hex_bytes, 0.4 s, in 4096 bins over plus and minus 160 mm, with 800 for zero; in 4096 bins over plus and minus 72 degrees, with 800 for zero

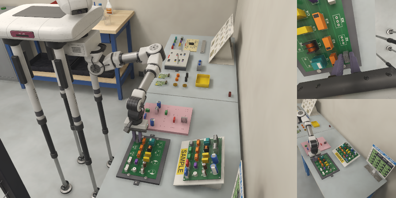R -93 937 963, 0 100 0, -97 0 24, 17. Base. Camera 952, -2 58 81, 100 4 0

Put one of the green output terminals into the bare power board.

7E080270F7FE7FF80BBFF800800800
